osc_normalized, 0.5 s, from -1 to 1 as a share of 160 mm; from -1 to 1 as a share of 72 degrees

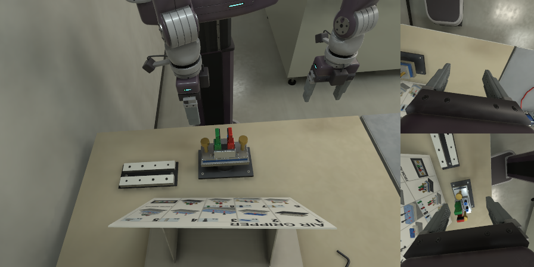R 413 -90 257, 1 1 -100, -99 11 0, 84. L 385 280 192, 1 0 -100, 12 99 0, 76. Base. Camera 837 -75 719, -59 -2 -81, 11 99 -10

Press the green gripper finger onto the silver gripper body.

[-0.376, -0.381, -0.092, -0.006, 0.003, -0.001, -1.00, 0.000, -0.002, 0.000, 0.000, 0.000, 0.000, -0.61, 0.000, 0.000, 0.000]
